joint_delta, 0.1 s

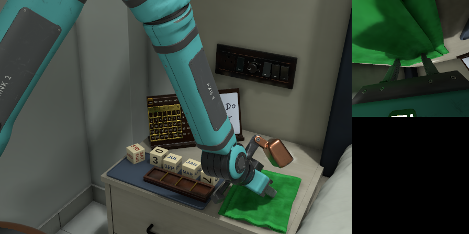R joints 54 30 128 -35 -26 17, 546 -562 19, 60 -39 -69, 54 84 0, 55. Camera -389 -588 706, 85 24 -47, 28 -96 1

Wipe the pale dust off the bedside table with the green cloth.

R499505497503500498490
